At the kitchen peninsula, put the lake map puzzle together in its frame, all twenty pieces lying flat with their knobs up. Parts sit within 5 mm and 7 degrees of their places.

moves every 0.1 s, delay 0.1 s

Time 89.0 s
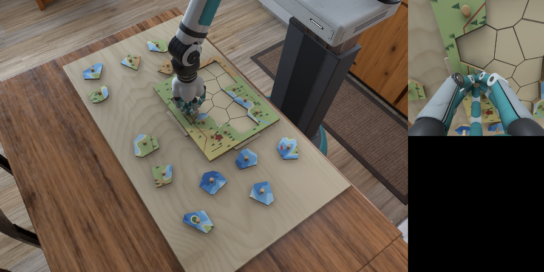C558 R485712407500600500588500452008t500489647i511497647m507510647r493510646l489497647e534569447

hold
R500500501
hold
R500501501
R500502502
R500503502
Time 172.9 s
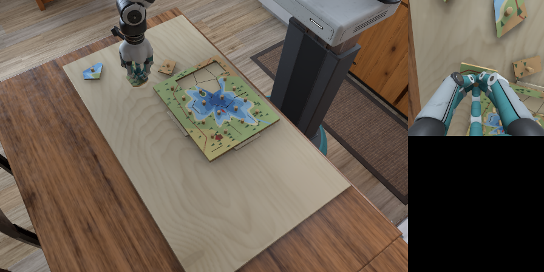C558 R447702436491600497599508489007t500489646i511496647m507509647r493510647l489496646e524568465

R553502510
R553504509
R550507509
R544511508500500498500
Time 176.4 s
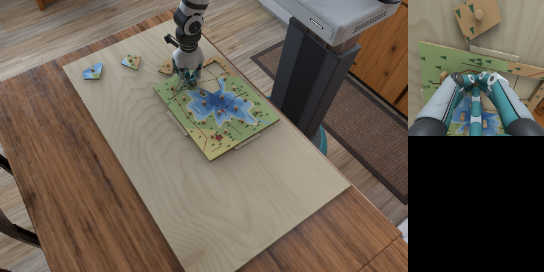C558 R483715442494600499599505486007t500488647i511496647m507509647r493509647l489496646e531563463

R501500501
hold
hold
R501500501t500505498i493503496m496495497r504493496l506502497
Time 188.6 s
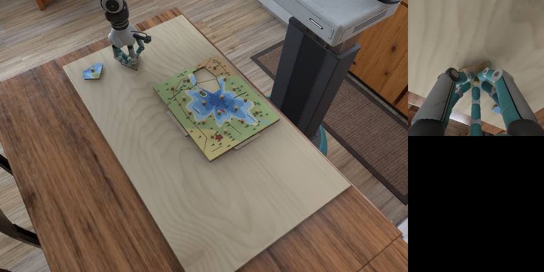C558 R427716469500600501403500477023t500481647i519494647m512516647r488516647l481494647e507591479

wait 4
R502499500
hold
hold
Rt500501500i499500500r501499500l501500500
R501500500t500505500i496501500m498497500r503497500l504501500
Rt500506500i495502500m497496500r503496500l505502500
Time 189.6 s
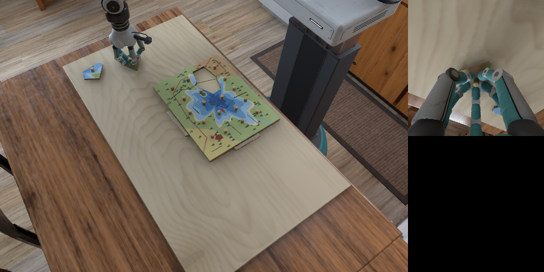C558 R427717469500600501403500477022t500481647i519494647m512516647r489515647l482494647e507591479

Rt500506500i495502500m497496500r503495500l505502500
Rt500506500i495502500m497496500r503495500l506502500
Rt500506500i495502500m497496500r504495500l506502500
Rt500502500i495502500m497496500r501499500l506502500
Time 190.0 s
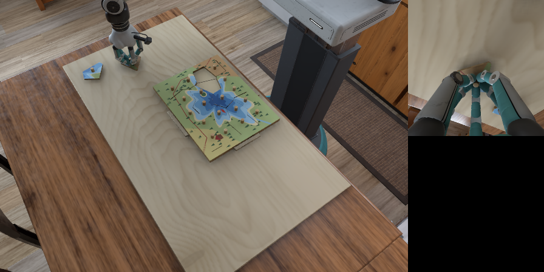C558 R427717469500600501403500477010t500488647i513496647m508511647r492511648l487496647e507591479

Rt500500499i494502500m499499500r501499499l502501499
Rt500505497i496501497m497496497r504495496l505502496
Rt500509496i492502494m495492494r507490494l510503494
R501497500t500508497m495493495r506491495
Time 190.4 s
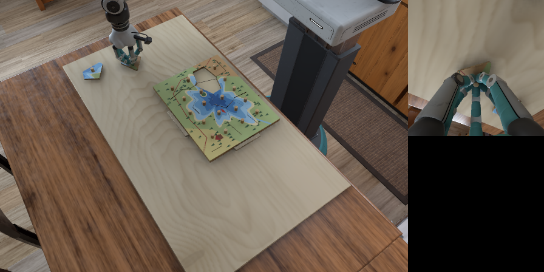C558 R427717469500600501403500477009t500489647i511497648m508510647r492511647l488496648e507591479

R501492500l509503496
R503486500500499501500i493502496
R507481499500498500500
R518478495500494500500
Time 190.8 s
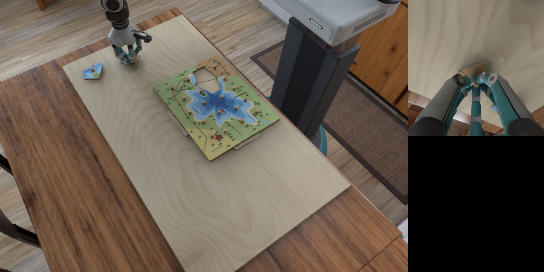C558 R428713469500600501403500476008t500490648i511497647m508510647r493510648l489497648e509586479

R532479491500489500500
R545482487500485500500
R553485485500483500500
R556489485500481499500
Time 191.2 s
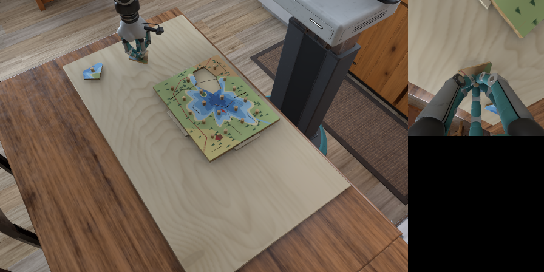C558 R443705464499600500409500459008t500490648i511497647m508510647r493510648l489497648e519571477

R557493485500481499500t500508496i492503495m494492495r506491494l510503494
R557497484500481499500t500508495i491503495r507490494l511503493
R557499484500481499500t500509495i491504495m493491494
R557501484500481499500
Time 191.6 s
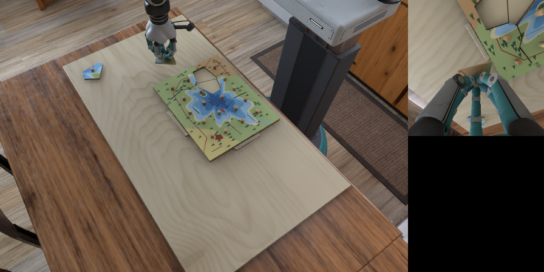C558 R468703457499600501425500434008t500490647i511497647m508510647r493510648l490497647e531559473

R556504485500482500500
R549509487500484500500r506489493
R540513490500486499500
R526515494499491499500
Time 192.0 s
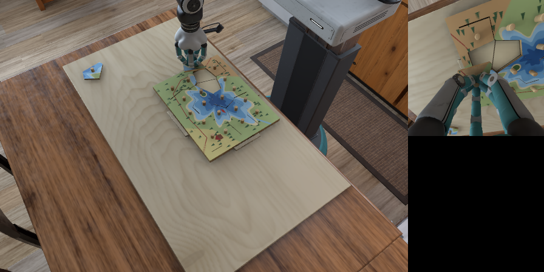C558 R491706450499600501445500417007t500490647i511497647m508510647r493510648l490497647e538555469

R514514497499496499500
R506511500500498499500
R502508501
hold
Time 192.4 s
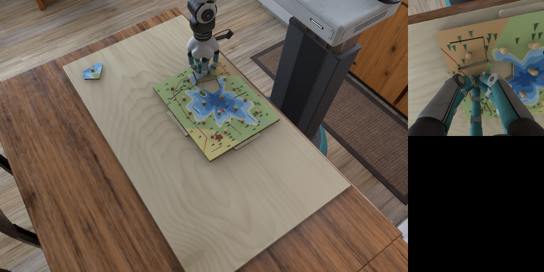C558 R496712449500600501450501413007t500490647i511497647m507510647r493510648l490497647e536557466

R501501501
hold
hold
R500499501
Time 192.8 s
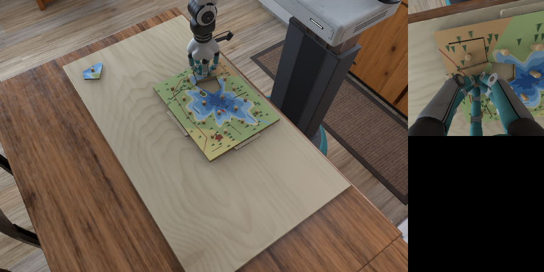C558 R496712449500600501450501413007t500490647i511497647m507510647r493510648l489497647e536557466

hold
hold
Rt500508496l510504494
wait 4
R500498503499500506500
R501497505498499511500
R502496504497499511500
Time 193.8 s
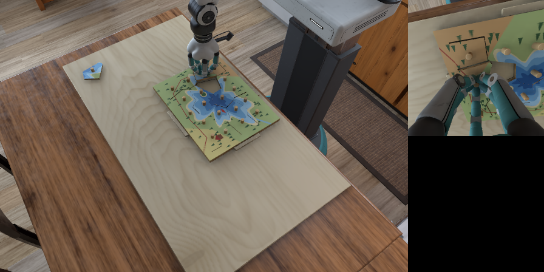C558 R496712449497600500450499413007t500490647i511497647m507510647r493510648l489497647e536557466

R501496502498500509500
R501498501498500507500
R501501500
R501503501
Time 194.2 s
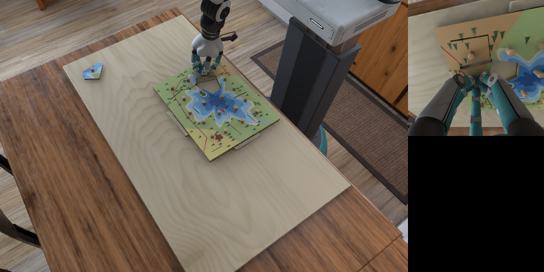C558 R496711450482598496452488413007t500490647i511497647m507510647r493510648l489497647e539555467

R503503502
R505501502
R505501502
R502502502
